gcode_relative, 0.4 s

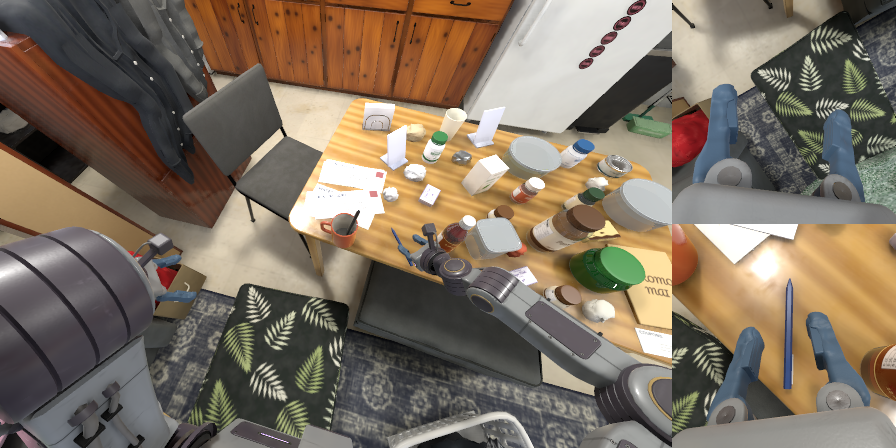R 512 -132 77, 61 43 -67, 70 -68 20, 36. L 258 351 215, 35 -13 -93, -68 -72 -15, 72. Base. Camera 222 15 672, 45 11 -89, 24 -97 0

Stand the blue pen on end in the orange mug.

T1 G91 G1 X0.4 Y-10.3 Z-10.5 A5.6 B4.1 C-5.8 S36.5
